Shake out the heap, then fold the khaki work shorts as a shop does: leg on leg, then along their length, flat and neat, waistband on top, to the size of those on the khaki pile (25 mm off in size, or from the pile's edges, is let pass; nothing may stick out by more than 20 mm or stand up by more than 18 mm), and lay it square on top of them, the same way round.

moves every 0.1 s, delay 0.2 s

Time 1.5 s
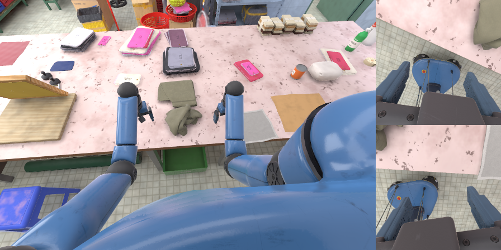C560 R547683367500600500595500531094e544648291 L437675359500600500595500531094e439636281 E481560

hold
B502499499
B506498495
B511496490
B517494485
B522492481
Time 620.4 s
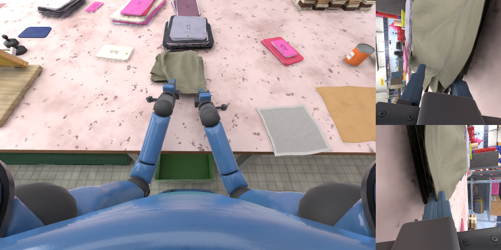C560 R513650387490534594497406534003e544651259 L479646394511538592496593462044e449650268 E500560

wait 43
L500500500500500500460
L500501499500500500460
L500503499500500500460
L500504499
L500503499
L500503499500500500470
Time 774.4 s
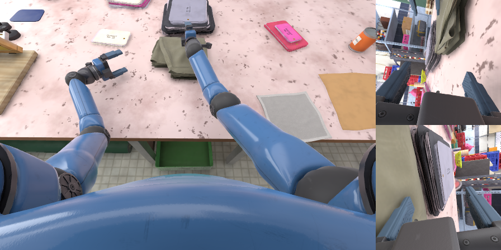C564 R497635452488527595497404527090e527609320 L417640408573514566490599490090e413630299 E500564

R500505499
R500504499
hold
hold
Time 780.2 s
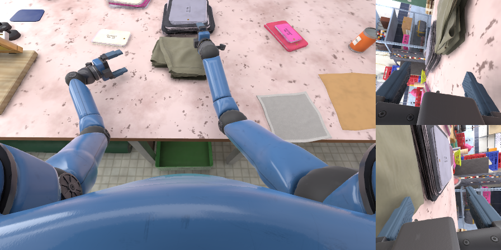C564 R515629444482527595495404527090e540625310 L417640408573514566490599490090e413630300 E500564

R529502489502488501500
R529502488503488501500
R528503488503489501500
R528503488502489501500
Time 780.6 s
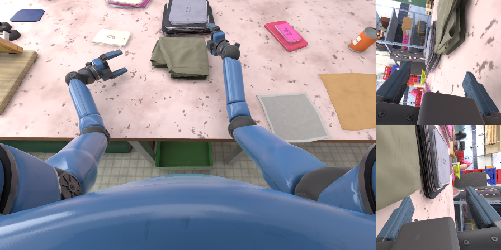C564 R527629439466525591492403523090e550629306 L417640408573514566490599490090e413630299 E500564

R527504488502489501500
R527508488502489501500
R526511489503489501500
R525512490503490502500
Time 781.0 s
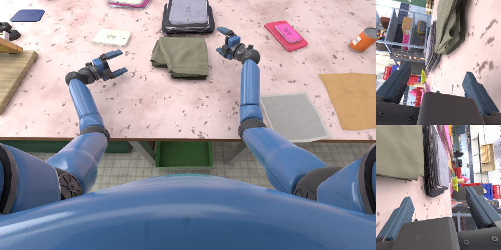C564 R540631433451521584490402518090e559630305 L417640408573514566490599490090e413630300 E500564

R523513490502491502500
R519513491502492501500
R514510494501494501500
R510506496501496500500
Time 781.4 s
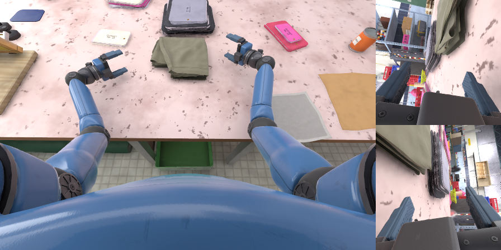C564 R550637429438516577490401513090e566627306 L417640408573514566490599490090e412630299 E500564

R505504497
R501501499500499500500
hold
hold
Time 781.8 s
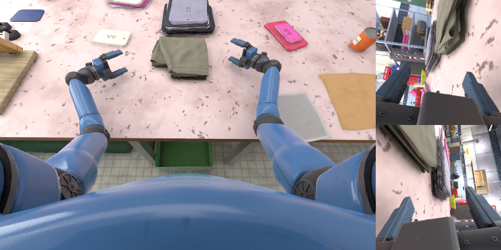C564 R554639427434515574490401511090e568626307 L417640408573514566490599490090e412630299 E500564

R496497501499502500500
R491494503499503500500
R485491504499504499500
R480489505498506498500
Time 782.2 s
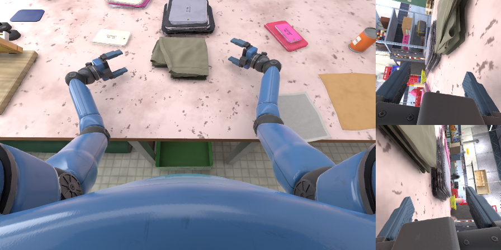C564 R553639427435516575490401512090e567626307 L417640408573514566490599490090e412630299 E500564

R476487506498508499500
R473486506498508499500
R471487506498508498500
R471489506498509498500
